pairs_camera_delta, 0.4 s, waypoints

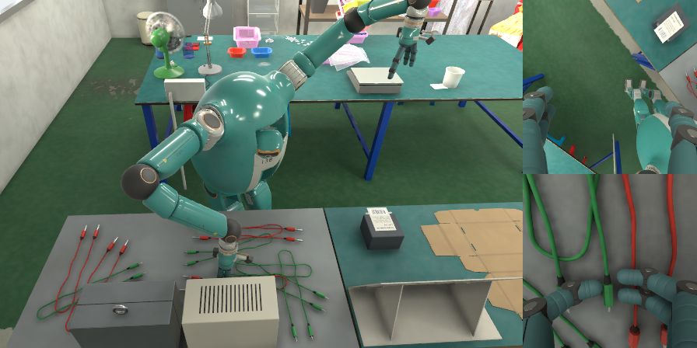R -123 344 1211, -13 75 65, -12 64 -76, 15, tips 0 -17 130, 12 16 130, -12 16 131. L 495 -378 1269, -2 76 65, -66 48 -58, 126, tips 0 75 145, 12 -74 147, -12 -74 147. Base. Camera 1052, 2 -76 -65

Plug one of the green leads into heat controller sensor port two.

R: position x=+0 y=+1 z=+1 rotation rx=+0.2 ry=-0.1 rz=+0.0 grip=-9 thumb thumb_x=+0 thumb_y=+5 thumb_z=+0 index index_x=+0 index_y=-4 index_z=+1 middle middle_x=+0 middle_y=-5 middle_z=+0 | L: position x=+0 y=+0 z=+0 | base forward=+0 left=+0 turn_left=+0.0
